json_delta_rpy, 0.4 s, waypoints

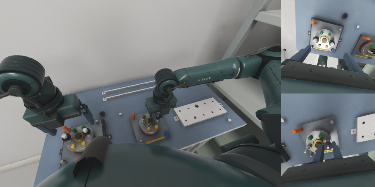R 327 -181 93, 0 0 -100, -1 -100 0, 26. L 330 134 189, 0 -1 -100, -1 -100 1, 107. Base. Camera 104 -25 531, 64 -21 -74, -32 -95 0

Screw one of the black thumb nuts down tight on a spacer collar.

{"right": {"position": {"x": -0.1, "y": -0.1, "z": -2.6}, "grip": 0.01}, "left": {"position": {"x": -0.1, "y": 0.1, "z": 0.1}}, "base": {"forward": -0.1, "left": -0.1, "turn_left": 0.0}}
